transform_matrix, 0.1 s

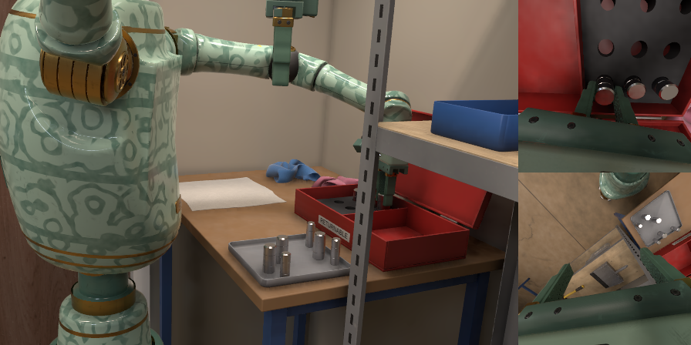R 327 -250 389, 0 0 -100, 0 100 0, 110. L 600 247 69, 0 0 -100, -25 97 0, 29. Base. Camera 311 -1039 449, -1 97 -25, 100 2 5
right matrix: -1.000 0.000 -0.001 0.327 0.000 1.000 0.000 -0.250 0.001 0.000 -1.000 0.389; gripper: 0.110
left matrix: -0.968 -0.250 -0.004 0.600 -0.250 0.968 0.001 0.247 0.003 0.002 -1.000 0.069; gripper: 0.029
base: 0.000 0.000 0.000

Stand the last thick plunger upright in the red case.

left matrix: -0.968 -0.250 -0.003 0.601 -0.250 0.968 0.001 0.247 0.002 0.002 -1.000 0.065; gripper: 0.000
